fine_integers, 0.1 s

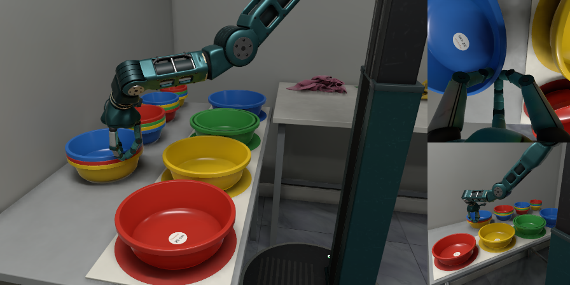R 560 236 92, 7 -5 -100, -83 56 -9, 8, tips 0 -20 153, 7 4 152, -8 4 153. Base. Camera 119 992 495, 22 -89 -40, -97 -24 -1
55999,23560,9229,-14572,27335,-1165,784,0,-1986,15253,689,398,15243,-765,442,15269,0,0,0

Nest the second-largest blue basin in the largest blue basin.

56003,23569,9618,-14538,27341,-1178,0,0,-786,14753,-511,-302,14442,635,-358,14369,-13,0,0
